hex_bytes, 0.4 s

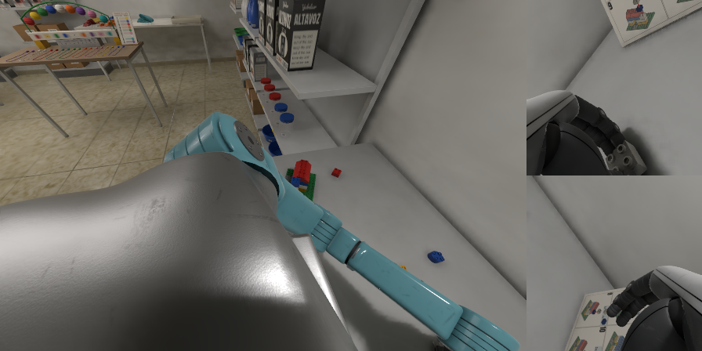R 449 346 -289, 0 100 0, 88 0 48, 51, tips 15 14 124, 21 80 125, 4 79 125. L 422 560 -39, 0 100 1, -99 0 13, 25, tips 16 -28 124, 23 -69 125, 6 -68 125. Base. Head 78 49. Camera 583, 0 75 66, 100 0 0

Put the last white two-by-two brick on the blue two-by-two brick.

80080080080080080077A8008008008008008008008008007CA8295C6800800800E3D8027F27F77FE8137F8805809805800800800800800
